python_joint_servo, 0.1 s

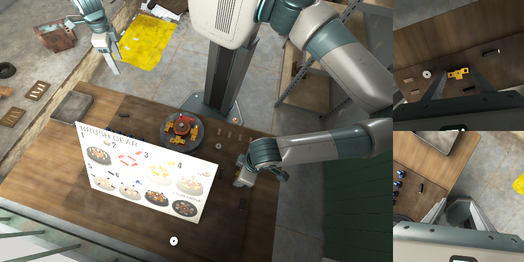R joints 101 59 -102 135 -88 84 -55, 435 -271 153, 0 0 -100, -76 -65 0, 72. L joints 80 69 -96 117 -100 78 -30, 491 400 35, 0 0 -100, 98 18 0, 72. Torso joints 728. Base. Camera 729 333 746, -37 -23 -90, -58 81 3
right.servo_j([1.761, 1.021, -1.772, 2.356, -1.528, 1.475, -0.961])
right.gripper.move(0.072)
left.servo_j([1.402, 1.208, -1.675, 2.048, -1.749, 1.363, -0.527])
left.gripper.move(0.072)
torso.move(0.728)
base.move(0.000, 0.000, 0.000)

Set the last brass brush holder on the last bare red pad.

left.servo_j([1.384, 1.205, -1.683, 2.044, -1.767, 1.343, -0.525])
